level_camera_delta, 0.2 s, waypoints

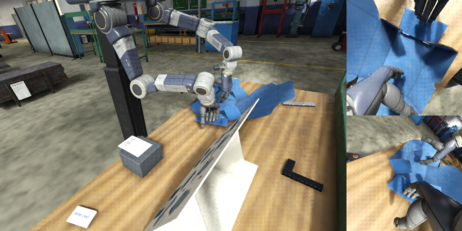R 114 478 689, -7 99 -15, 44 17 88, 66, tips 15 7 125, 21 87 126, 4 87 125, -12 88 122, -27 89 109. L 204 441 939, -47 64 60, -40 -77 50, 96, tips 15 13 123, 21 -106 124, 4 -107 126, -12 -107 122, -28 -105 102. Base. Camera 521, -4 53 85, 100 8 0

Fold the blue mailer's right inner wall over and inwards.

R500500500500500500501t500499500i501500500m500500500l500501500 L499500501t500500500i500500500m500500500r500501500l500500500 B500500500
